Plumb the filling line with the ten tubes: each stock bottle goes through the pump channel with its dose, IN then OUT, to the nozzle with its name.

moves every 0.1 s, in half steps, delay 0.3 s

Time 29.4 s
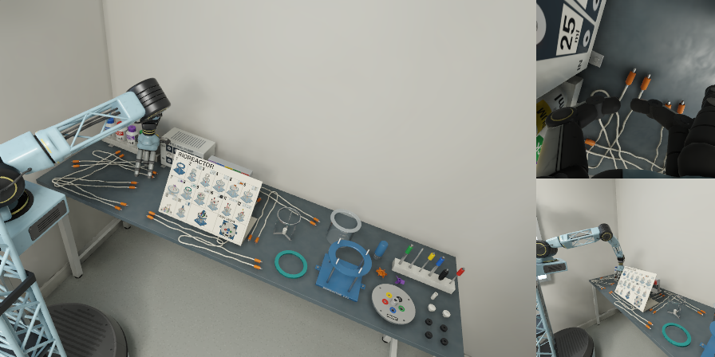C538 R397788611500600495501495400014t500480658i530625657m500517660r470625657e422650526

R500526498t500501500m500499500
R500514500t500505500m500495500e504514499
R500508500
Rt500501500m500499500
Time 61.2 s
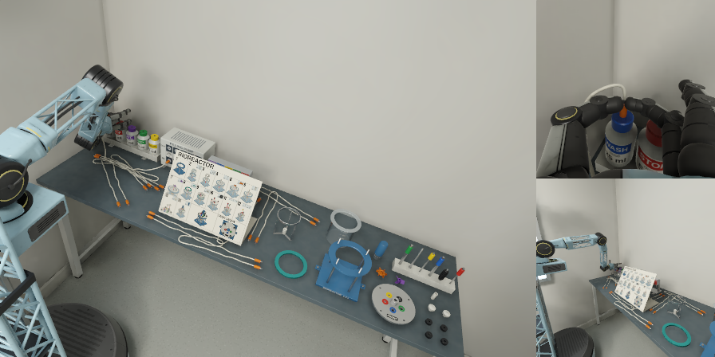C538 R331759670505504600600497496000t500485659i530596676m500508663r470595675e372660557

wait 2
R500516502t500523484i500502499m500465470r500501500
R500500502500500500500t500513491i500514492m500481484r500513494
R500496502t500500497i500522487m500501494r500519490
R500494500t500496499i500519489m500510497r500517490
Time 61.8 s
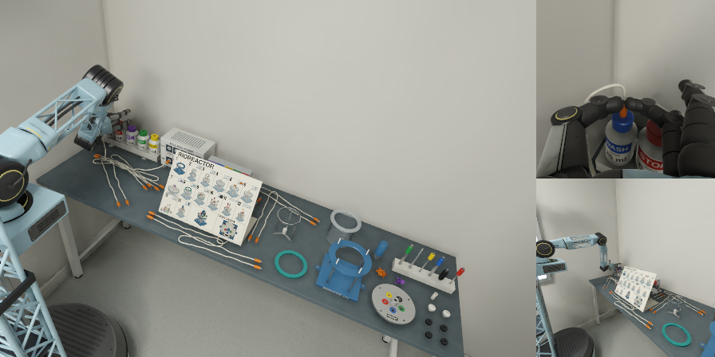C538 R331759670505504600600496496000t500485659i530595676m500508663r470595675e372660557

Rt500495499i500516489m500510498r500511492
Rt500494500i500510492m500509500r500514488
Rt500497500i500505496m500503501r500511491
Rt500498500i500505496r500507495
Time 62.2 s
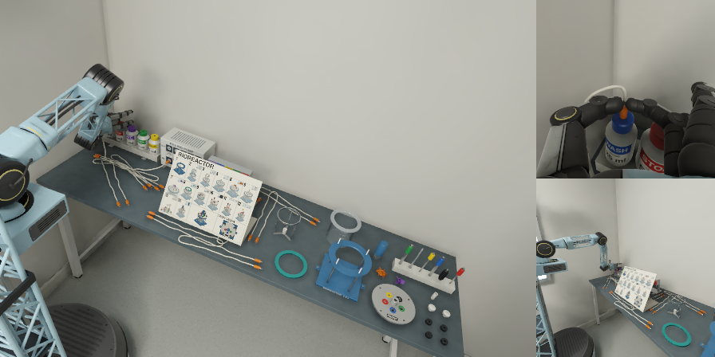C538 R331758670505504600600497496002t500485658i530611668m500510661r470609669e373658557

R500502498r500500501
Rr500501499
R500502498
R500502498
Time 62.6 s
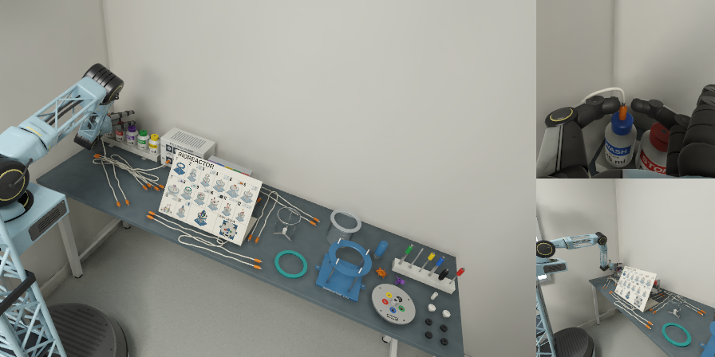C538 R331757670505504600600496496016t500480658i530623659m500518660r470623658e373658557

Rt500500501
Rr500503497
Rt500501501r500503497
Rt500501500
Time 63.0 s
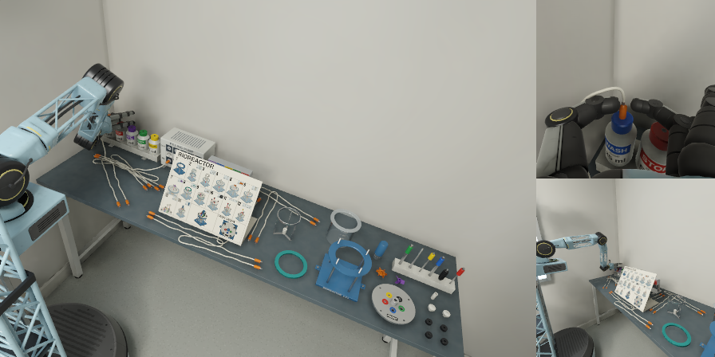C538 R331758670505504600600496496015t500479658i530625657m500518660r470621660e373658557

R500498488498500498500r500503497
R501494469495500497500r500503497
R504486453487500494500r500503497e524456484
R509476442472500490500r500506495e544426469
R515470443462502488500e542402459
R513466455457502485500e517388457
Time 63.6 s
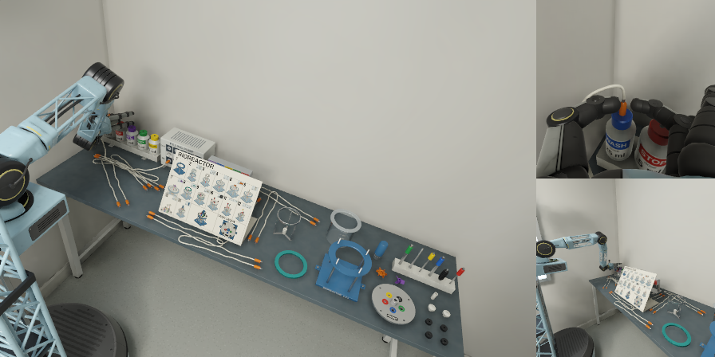C538 R331758668505505600600496496015t500480658i530625657m500518660r470619662e373656556

R509466470455500483500e483378458
R508464476453500485500e459376460
R509464478455500485500
R509466478457500485500
